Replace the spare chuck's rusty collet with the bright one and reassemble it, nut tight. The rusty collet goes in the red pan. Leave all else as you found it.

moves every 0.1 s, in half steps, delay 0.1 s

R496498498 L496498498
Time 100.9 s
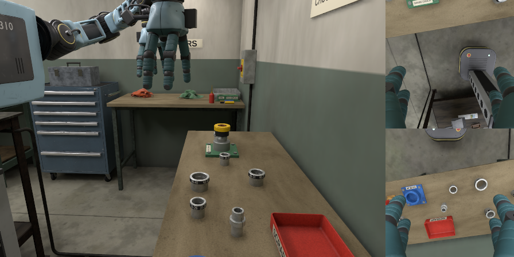C516 R489510376500600500523500597112t519434631i519566631m481566631r481434631e434466323 L467511462500600500478500403112t519566631i519434631m481434631r481566631e413473514

B502503502
B507511507
R500500500 B514521514
B522532520
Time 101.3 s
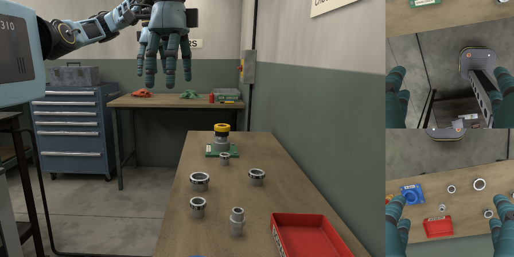C516 R490509379500600501521499598112t519434631i519566631m481566631r481434631e436466325 L468510465500600500479500402112t519566631i519434631m481434631r481566631e414473515

B528541526
B532548530
B534553534
B535556535
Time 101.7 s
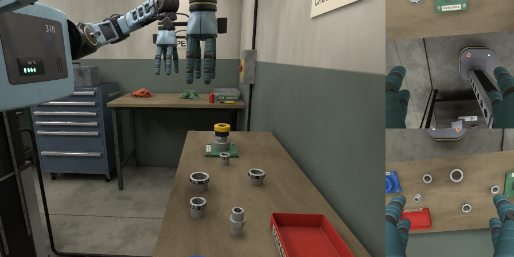C516 R508510404499600500514500599112t519434631i519566631m481566631r481434631e455466344 L479511488500600500487500401112t519566631i519434631m481434631r481566631e419473532

B536556535
B534553533
B531548531
B527541527
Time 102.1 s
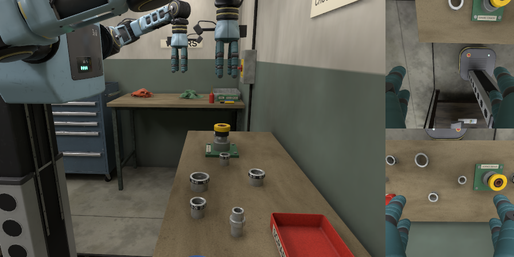C516 R525510439499600500504500600112t519434631i519566631m481566631r481434631e479466372 L487511519500600500497500400112t519566631i519434631m481434631r481566631e424473556

B522533521
B515523514
B508512508
hold
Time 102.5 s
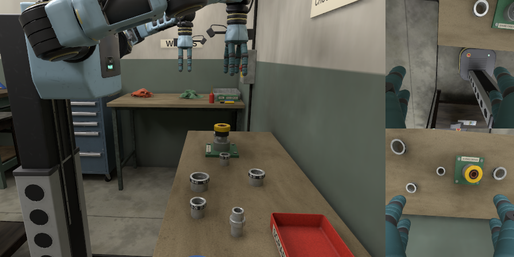C516 R533510458499600500498500600112t519434631i519566631m481566631r481434631e492466391 L491511536500600500502500400112t519566631i519434631m481434631r481566631e426473571

R493498491
hold
hold
hold
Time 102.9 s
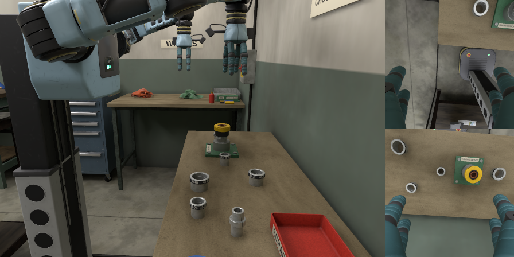C516 R532509457500600500498500600112t519434631i519566631m481566631r481434631e493466392 L490511535500600500502500400112t519566631i519434631m481434631r481566631e426473572

hold
hold
hold
L495498494
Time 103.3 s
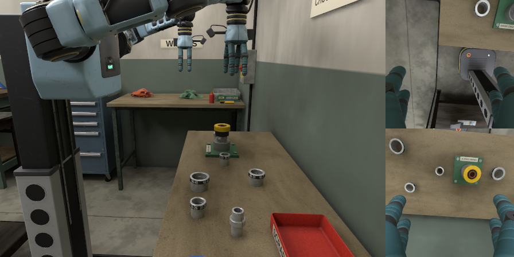C516 R533510458499600500498500600112t519434631i519566631m481566631r481434631e493466393 L491511536500600500502500400112t519566631i519434631m481434631r481566631e426473572

hold
hold
hold
R498502496500502500500t500501500i500499500m500499500r500501500 Lt500499500i500501500m500501500r500499500
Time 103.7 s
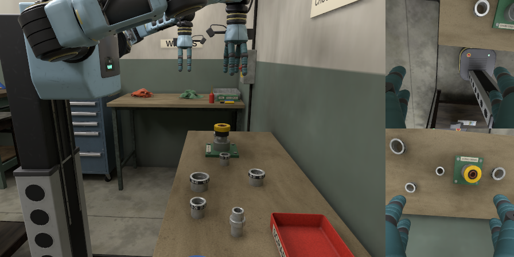C516 R533510458500600500498500600112t519434631i519566631m481566631r481434631e493466393 L491511536500600500502500400112t519566631i519434631m481434631r481566631e426473572

R498510480500512500500t500512500i500488500m500488500r500512500 Lt500488500i500512500m500512500r500488500
R502524460500526500500 Lt500488500r500488500
R505546431500548500500t500511499i500489499m500489499r500511499 Lt500489500i500511500m500511500r500489500
R508564409502570500500t500511499i500490499m500490499r500510499 Lt500489500i500511500m500511500r500489500
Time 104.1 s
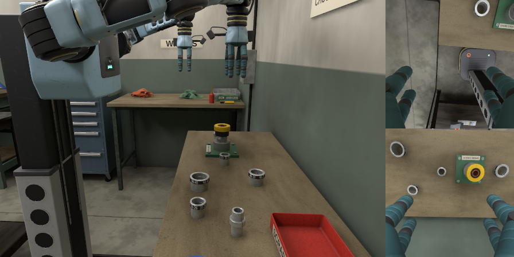C516 R533512455500600500506500600094t519445631i519556632m481556632r481444632e494467390 L491511536500600500502500400095t519555631i519444631m481444631r481556631e426473572

R509578392500588500500t500512500i500489500m500489500r500511500e497524400 Lt500489500i500511500m500511500r500489500
R510582384500598500500t500513500i500488500m500488500r500512500 Lt500489500i500511500m500511500r500489500
R508582385500598500500t500512500i500488500m500488500r500512500 Lt500500499i500501500m500501500r500499500
R508578388500592500500t500505500i500489500m500489500r500511500 Lt500492499i500513499m500513499r500487499
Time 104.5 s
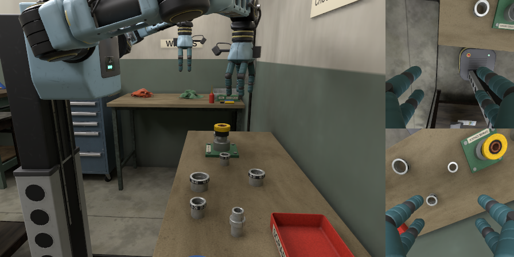C516 R535525437500600500553500585067t519460631i519543631m481543631r481457631e494471375 L491511536500600500502500400070t519542631i519456631m481456631r481544631e426473572

R506568407500574500500t500504500i500495500m500495500r500505500 Lt500497500i500504500m500504500r500496500
R504550427500554500500t500501500i500499500m500499500r500501500 Li500504499m500504499r500496499
R501530456500532500500t500508499i500491499m500491499r500509499
Rt500501500i500499500m500499500r500501500
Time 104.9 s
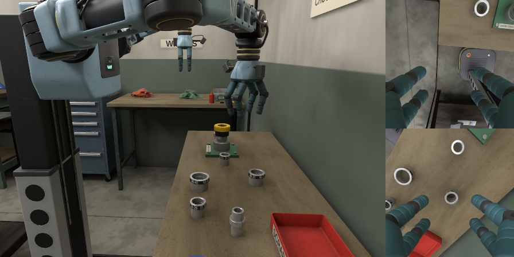C516 R536536423500600501583500556055t519465631i519536631m481536631r481464631e491476362 L491511536500600500502500400062t519539631i519461631m481461631r481539631e426473572

Rt500507499i500488498m500488498r500512498
R498500498t500497500i500502500m500502500r500498500
hold
Rt500496501
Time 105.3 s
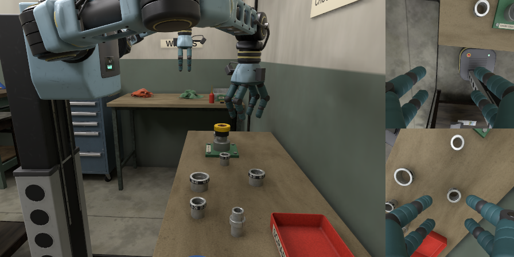C516 R536537421500600500585500553046t519468630i519530630m481530630r481470630e490476360 L491511536500600500502500400062t519540631i519461631m481461631r481539631e426473572

hold
hold
R498498496 L494498497
hold
L494498497
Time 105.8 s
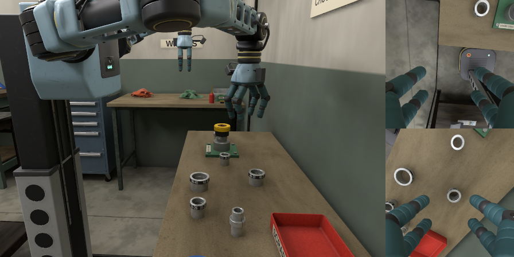C516 R536537421500600500585500553052t519466631i519534631m481534631r481466631e490477360 L491511536500600500502500400062t519540631i519461631m481461631r481539631e426473572

hold
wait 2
L498502498498500500500
L504508498494498499500
L513520495486496498500e509538507
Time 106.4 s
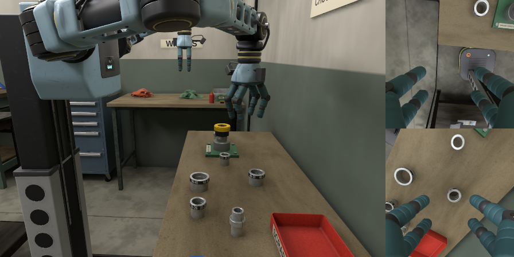C516 R536537421500600500585500553052t519466631i519534631m481534631r481466631e490476359 L491511536500600499502499400062t519540631i519461631m481461631r481539631e426474572

L525534489478496498500e521556508
L538550476470496499500e535578506
Re500502502 L552562456466500500500e553592502
L565570433464506500500e576604492
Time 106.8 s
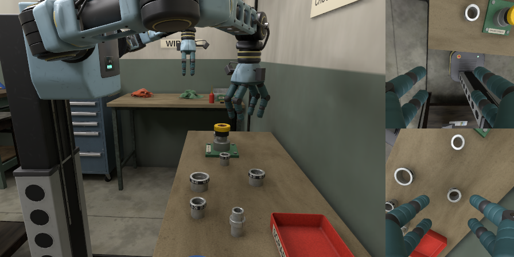C516 R536537421500600500585500553052t519466631i519534631m481534631r481466631e490476359 L496517533500599486505486401062t519540631i519461631m481461631r481539631e428481574

Re500494504 L578572401468514499500e598596479
L582572368474522501500e623584463
L580566345484530502500e641560445
L572558329496538500500e649534430
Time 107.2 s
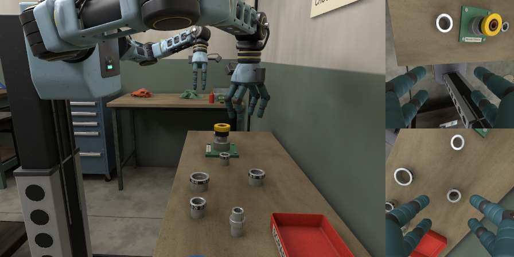C516 R536537421500600500585500553052t519466631i519534631m481534631r481466631e490476360 L508529517497595468498468405062t519540631i519461631m481461631r481539631e443497571

L562550328510542495500e648504418
L549542340521542490500e639476409
L540536363531540487500e621458407
L532528390535536484500e601446409
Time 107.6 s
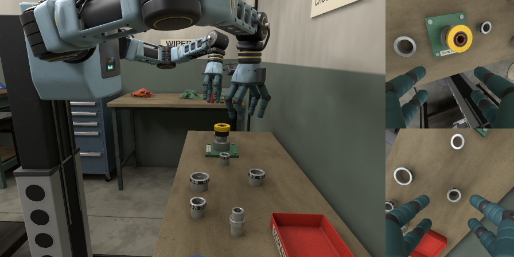C516 R537537421500600500585500553052t519466631i519534631m481534631r481466631e490476360 L519538490491596475475473407062t519540631i519461631m481461631r481539631e467501558

L528522421536530482500e580444417
L522516447532524482500e555446436
L517510468525516485500e535458454
L510504485515510488500e523472467
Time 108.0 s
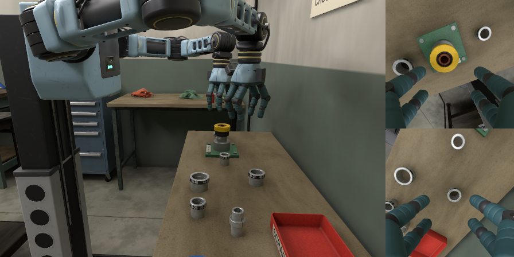C516 R536537421500600500585500553052t519466631i519534631m481534631r481466631e490475360 L524543477496600495458494410062t519540631i519461631m481461631r481539631e482492544

R496498500
L500500498
hold
hold
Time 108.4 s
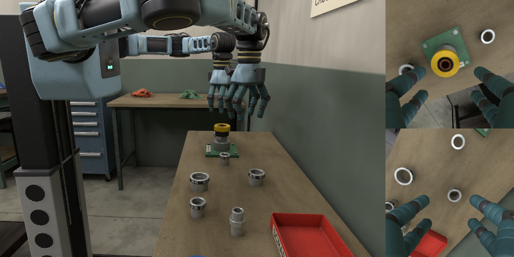C516 R536537421500600500585500553052t519466631i519534631m481534631r481466631e490476359 L525543476500600500455500411062t519540631i519461631m481461631r481539631e484488541

hold
hold
hold
L498498502
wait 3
L502512502
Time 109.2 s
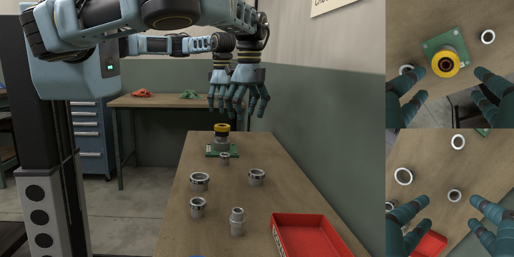C516 R536537421500600500585500553052t519466631i519534631m481534631r481466631e490476359 L525543476500600500455500411062t519540631i519461631m481461631r481539631e484488541

L504528504
L507552505
L507568507
L505572506
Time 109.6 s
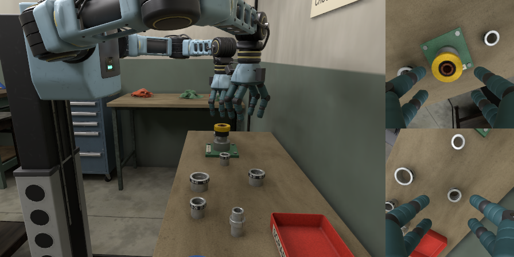C516 R536537421500600500585500553052t519466631i519534631m481534631r481466631e490476359 L526548476500600500455500411062t519540631i519461631m481461631r481539631e484490541

L502566504
L500550500
L498536500
hold
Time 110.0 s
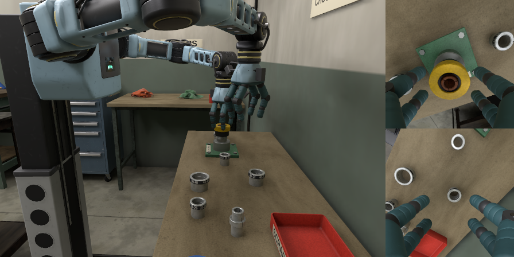C516 R536537421500600500585500553052t519466631i519534631m481534631r481466631e490476359 L527559477500600500455500411062t519540631i519461631m481461631r481539631e484495540

L496508500500500500500
hold
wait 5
R496498502
hold
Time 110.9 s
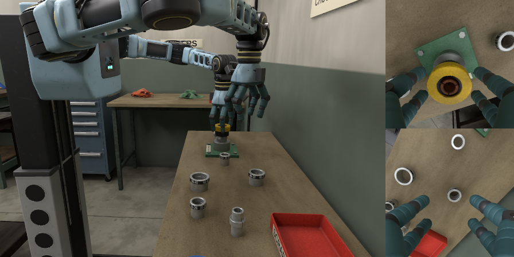C516 R536537421500600500585500553052t519466631i519534631m481534631r481466631e490476359 L527561477500600500455500411062t519540631i519461631m481461631r481539631e484496540

hold
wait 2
Lt500495500i500506501m500506501r500494501
L498498498500502500500
Lt500495500i500505500m500505500r500495500
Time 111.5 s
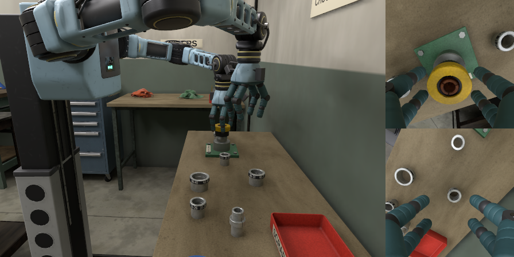C516 R536537421500600500585500553052t519466631i519534631m481534631r481466631e490476360 L527561477500600500455500411060t519538631i519462631m481462631r481538631e484496540

Lt500495500i500505500m500505500r500495500
Lt500495500i500505500m500505500r500495500
Lt500495500i500505500m500505500r500495500
Lt500495500i500505500m500505500r500499500
